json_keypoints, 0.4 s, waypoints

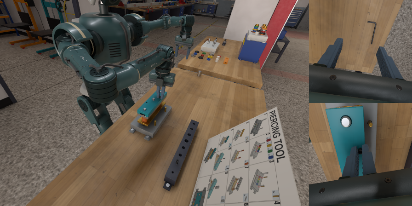R 388 -60 138, 0 0 -100, 98 18 0, 8. L 338 346 205, 0 1 -100, -100 -1 0, 65. Base. Camera 626 -613 549, -35 72 -61, 88 47 6
{"right": {"points": [387.4, -60.0, 258.0, 373.5, -62.6, 138.0, 401.5, -57.5, 138.0]}, "left": {"points": [338.7, 345.6, 325.3, 295.8, 346.0, 205.5, 380.6, 347.0, 205.1]}, "base": [0.0, 0.0, 0.000]}

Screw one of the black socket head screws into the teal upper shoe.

{"right": {"points": [387.4, -60.1, 258.0, 366.1, -64.0, 138.0, 408.9, -56.2, 138.0]}, "left": {"points": [338.6, 345.5, 325.4, 295.8, 345.9, 205.6, 380.4, 346.9, 205.3]}, "base": [-0.2, 0.1, 0.000]}
